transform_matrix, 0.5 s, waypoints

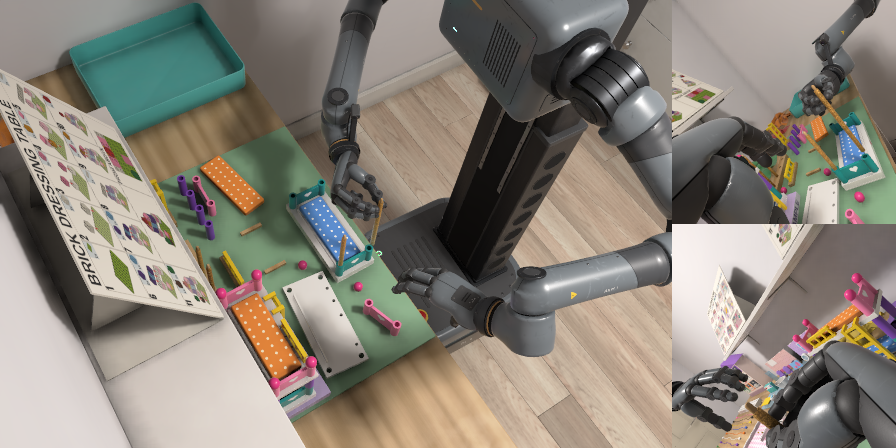R 376 87 237, -31 95 -1, 95 31 0, 4, tips 16 35 123, 24 55 125, 6 55 124, -14 43 56. L 392 309 256, 14 -31 -94, -37 87 -34, 96, tips 17 13 122, 29 -106 123, 6 -107 125, -18 -107 121. Base. Camera 860 647 1415, -29 -41 -86, -87 49 6
right matrix: -0.005 0.951 -0.311 0.376 0.011 0.311 0.950 0.087 1.000 0.001 -0.012 0.237; gripper: 0.004; thumb: 0.016 0.035 0.123; index: 0.024 0.055 0.125; middle: 0.006 0.055 0.124; ring: -0.014 0.043 0.056
left matrix: -0.920 -0.366 0.139 0.392 -0.391 0.866 -0.313 0.309 -0.006 -0.342 -0.940 0.256; gripper: 0.096; thumb: 0.017 0.013 0.122; index: 0.029 -0.106 0.123; middle: 0.006 -0.107 0.125; ring: -0.018 -0.107 0.121
base: 0.000 0.000 0.000

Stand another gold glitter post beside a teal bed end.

right matrix: -0.011 0.950 -0.311 0.378 0.005 0.311 0.951 0.085 1.000 0.009 -0.008 0.229; gripper: 0.000; thumb: 0.018 0.052 0.117; index: 0.023 0.047 0.120; middle: 0.006 0.046 0.120; ring: -0.013 0.042 0.057
